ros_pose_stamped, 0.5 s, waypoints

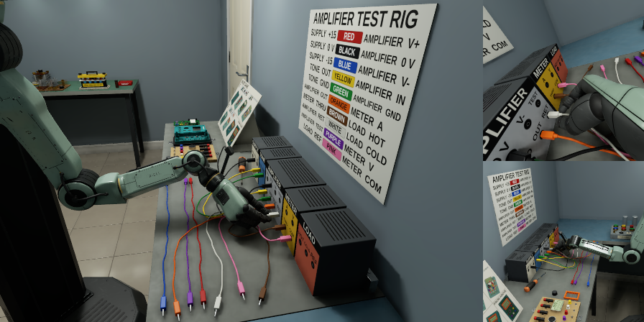R 655 332 45, 62 54 -57, 59 -80 -12, 0, tips 19 43 149, 21 72 150, 8 52 84, -14 48 78. Base. Camera 944 -335 576, -44 78 -44, 87 49 1
pose: {position: {x: 0.6551, y: 0.3316, z: 0.0447}, orientation: {x: -0.849, y: -0.252, z: -0.422, w: 0.195}}
gripper: {position: 0.0005}
thumb: {thumb_x: 0.0191, thumb_y: 0.0426, thumb_z: 0.1486}
index: {index_x: 0.0214, index_y: 0.0721, index_z: 0.1496}
middle: {middle_x: 0.0082, middle_y: 0.0522, middle_z: 0.0837}
ring: {ring_x: -0.0138, ring_y: 0.0484, ring_z: 0.0779}
base: {forward: 0.0000, left: 0.0000, turn_left: 0.000}

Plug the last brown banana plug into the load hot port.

pose: {position: {x: 0.6521, y: 0.3179, z: 0.0710}, orientation: {x: -0.858, y: -0.297, z: -0.374, w: 0.187}}
gripper: {position: 0.0073}
thumb: {thumb_x: 0.0194, thumb_y: 0.0372, thumb_z: 0.1485}
index: {index_x: 0.0206, index_y: 0.0752, index_z: 0.1505}
middle: {middle_x: 0.0082, middle_y: 0.0519, middle_z: 0.0883}
ring: {ring_x: -0.0139, ring_y: 0.0483, ring_z: 0.0797}
base: {forward: -0.0003, left: 0.0000, turn_left: 0.000}
